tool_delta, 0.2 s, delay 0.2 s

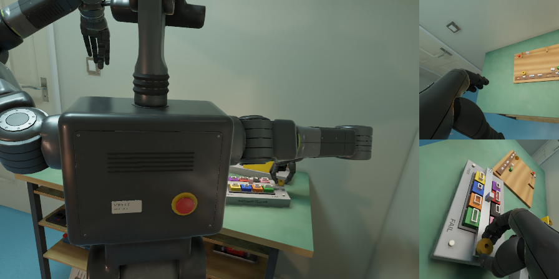R 338 520 1017, 1 100 0, -97 1 23, 21, tips 13 29 124, 24 66 125, 6 65 124, -10 40 61, -21 40 56. L -311 98 866, 0 100 0, 23 0 -97, 96, tips 15 12 123, 21 -106 124, 4 -106 125, -13 -107 122, -28 -104 102. Base. Camera 598, 3 34 94, 100 -9 0

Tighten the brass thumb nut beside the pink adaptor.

R502500500499500586485t505513497i498493498m500496499r500500497l500501497 L499500500
